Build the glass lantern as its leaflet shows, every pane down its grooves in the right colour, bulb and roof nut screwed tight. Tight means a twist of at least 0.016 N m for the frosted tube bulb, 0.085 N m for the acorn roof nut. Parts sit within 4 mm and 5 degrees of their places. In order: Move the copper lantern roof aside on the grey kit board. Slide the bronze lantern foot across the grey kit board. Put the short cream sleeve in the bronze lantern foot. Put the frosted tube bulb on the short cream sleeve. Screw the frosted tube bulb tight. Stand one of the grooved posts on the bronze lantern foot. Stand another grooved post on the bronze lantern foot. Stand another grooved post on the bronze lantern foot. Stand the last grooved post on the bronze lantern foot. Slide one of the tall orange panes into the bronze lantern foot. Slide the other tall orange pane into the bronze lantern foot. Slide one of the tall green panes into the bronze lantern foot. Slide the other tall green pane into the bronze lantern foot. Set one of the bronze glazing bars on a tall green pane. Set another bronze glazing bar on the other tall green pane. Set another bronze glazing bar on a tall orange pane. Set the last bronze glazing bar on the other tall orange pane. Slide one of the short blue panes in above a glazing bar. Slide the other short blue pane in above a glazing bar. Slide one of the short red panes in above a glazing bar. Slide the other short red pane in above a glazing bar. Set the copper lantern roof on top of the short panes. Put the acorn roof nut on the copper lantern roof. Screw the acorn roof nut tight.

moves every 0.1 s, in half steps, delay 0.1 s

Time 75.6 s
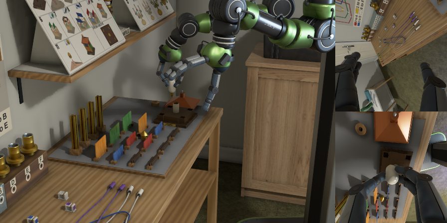C522 R501660716505600501599495489017t500482645i512516646m488516647e599588725 L511613562437571469564571531126t500575645i512426647m488426647e606588616

R519508472497484499500
R510506487
hold
hold
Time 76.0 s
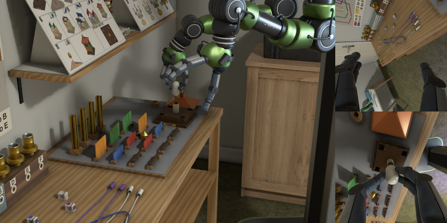C522 R504661710505600500600495499017t500482645i512516646m488516647e602588726 L511614562437571469564571531126t500575645i512426647m488426647e606588616

hold
R501502502496500500500
R499504503493500499500
R499508503493500499500
R500510500
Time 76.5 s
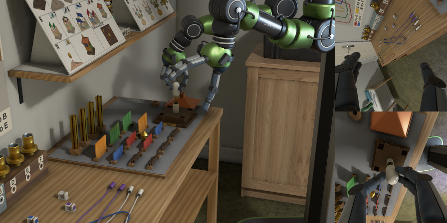C522 R504661710506600498600494499017t500482645i512516646m488516647e602588726 L511613562437571469564571531126t500575645i512426647m488426647e606588616

R502512499
R502514499
R503514501
R503514501500504500500
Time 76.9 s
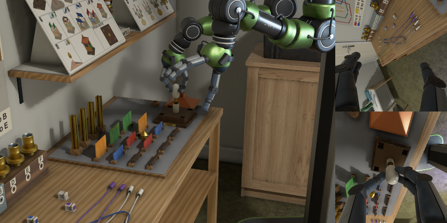C522 R503663710506600496600494499017t500482645i512516646m488516647e601588725 L511614562437571469564571531126t500575645i512426647m488426647e606588616

R503510501500528500500
R503506501500558500500
R503504503500590500500
R503502503500612500500
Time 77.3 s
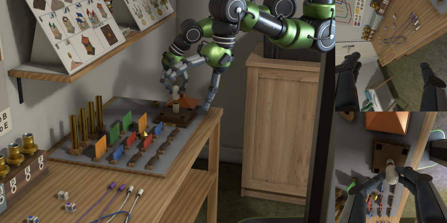C522 R504665710506600495599494486017t500482645i512516646m488516647e600588725 L511613562437571469564571531126t500575645i512426647m488426647e606588616

R503502503503624501500
R503502503503628501500
R503502503503630501500
R505502502502630499500
